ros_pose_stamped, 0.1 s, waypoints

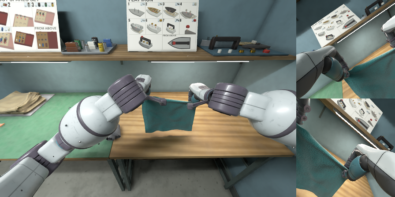R 676 -226 1034, 36 -7 -93, 93 2 36, 2, tips 21 42 154, 25 66 155, 5 63 156. L 676 11 1082, 45 -5 -89, -89 10 -45, 0, tips 21 -47 154, 29 -68 156, 5 -67 155. Base. Head 0 37. Camera 224 0 1403, 80 0 -60, 0 -100 0
right_pose: {position: {x: 0.6762, y: -0.2264, z: 1.0342}, orientation: {x: 0.692, y: 0.697, z: 0.104, w: 0.155}}
right_gripper: {position: 0.0018}
right_thumb: {thumb_x: 0.0208, thumb_y: 0.0423, thumb_z: 0.1543}
right_index: {index_x: 0.0248, index_y: 0.0655, index_z: 0.1553}
right_middle: {middle_x: 0.0053, middle_y: 0.0635, middle_z: 0.1557}
left_pose: {position: {x: 0.6757, y: 0.0108, z: 1.0820}, orientation: {x: -0.647, y: 0.726, z: -0.173, w: 0.154}}
left_gripper: {position: 0.0003}
left_thumb: {thumb_x: 0.0211, thumb_y: -0.0465, thumb_z: 0.1537}
left_index: {index_x: 0.0289, index_y: -0.0679, index_z: 0.1556}
left_middle: {middle_x: 0.0054, middle_y: -0.0665, middle_z: 0.1550}
base: {forward: 0.0000, left: 0.0000, turn_left: 0.000}
head: {pan: 0.000, tilt: 0.648}

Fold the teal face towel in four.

right_pose: {position: {x: 0.6759, y: -0.2308, z: 1.0743}, orientation: {x: 0.675, y: 0.704, z: 0.085, w: 0.205}}
right_gripper: {position: 0.0000}
right_thumb: {thumb_x: 0.0242, thumb_y: 0.0716, thumb_z: 0.1438}
right_index: {index_x: 0.0283, index_y: 0.0461, index_z: 0.1476}
right_middle: {middle_x: 0.0066, middle_y: 0.0527, middle_z: 0.1498}
left_pose: {position: {x: 0.6760, y: 0.0135, z: 1.0828}, orientation: {x: -0.649, y: 0.725, z: -0.171, w: 0.153}}
left_gripper: {position: 0.0000}
left_thumb: {thumb_x: 0.0238, thumb_y: -0.0728, thumb_z: 0.1438}
left_index: {index_x: 0.0293, index_y: -0.0493, index_z: 0.1485}
left_middle: {middle_x: 0.0063, middle_y: -0.0576, middle_z: 0.1506}
base: {forward: 0.0000, left: -0.0001, turn_left: 0.000}
head: {pan: -0.009, tilt: 0.646}
